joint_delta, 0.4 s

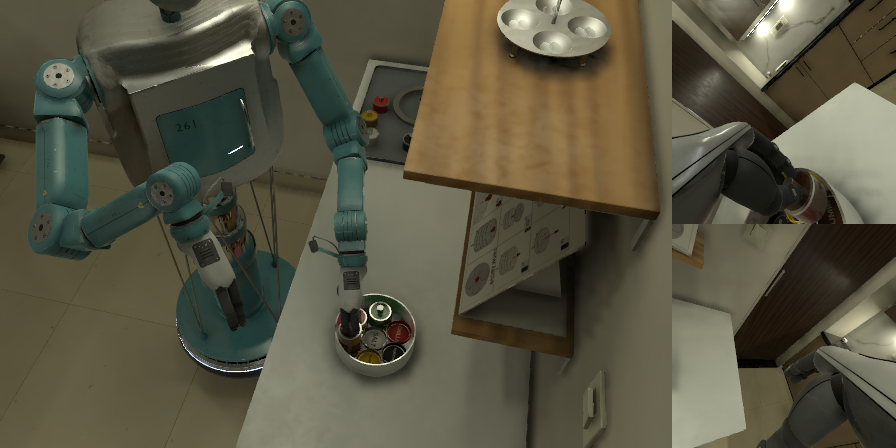R joints 69 23 -48 101 37 -102 49, 547 -125 392, 0 0 -100, 100 0 0, 96, tips 15 -12 123, 21 106 124, 4 106 125. L joints 27 18 -34 82 22 -43 7, 557 117 104, 20 -9 -98, -89 41 -22, 7, tips 15 -35 124, 22 -57 125, 3 -57 125. Torso joints 402. Base. Camera 1162 -214 1319, -56 28 -78, 47 88 -2

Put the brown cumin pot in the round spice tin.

R500500500500500500500500 L498477486398505592474493t503486496i499509497m501504499 B500500500
